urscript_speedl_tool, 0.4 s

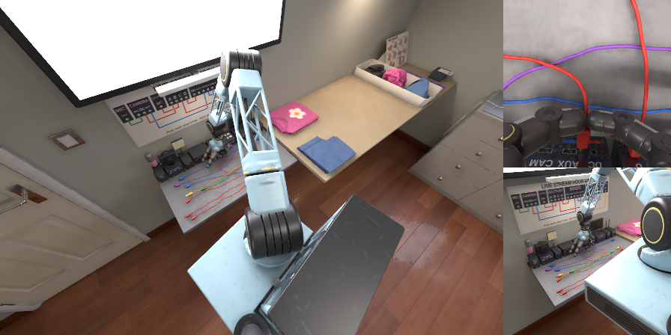R -207 963 791, -3 100 0, -79 -3 -61, 0, tips 0 -13 158, 30 114 165, 0 9 160, -30 118 163. Base. Camera 994, 0 81 58, 100 0 0

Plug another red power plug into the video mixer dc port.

speedl(in_tool([0.000, 0.000, 0.003, 0.00, 0.00, 0.00]), a=5)
rq_move(255)
set_thumb([0.000, 0.000, 0.000])
set_index([0.000, -0.010, 0.006])
set_middle([0.000, 0.000, 0.000])
set_ring([0.000, -0.006, 0.003])
set_base([0.000, 0.000, 0.000])
